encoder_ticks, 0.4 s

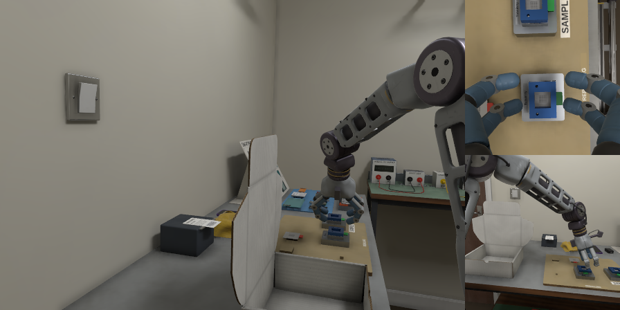R joints 58 13 104 -19 44 134, 575 -514 74, -1 -40 -91, -100 0 1, 51, tips 18 -34 133, 18 34 133, -18 34 133, -18 -34 133. Torso joints 156. Camera 556 549 360, 31 -95 -10, -95 -31 2
2705,2196,3233,1837,2549,3568,51,18,-34,133,18,34,133,-18,34,133,-18,-34,133,156

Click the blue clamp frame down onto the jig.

2722,2110,3202,1918,2634,3484,79,18,-48,146,18,48,146,-18,48,146,-18,-47,146,156
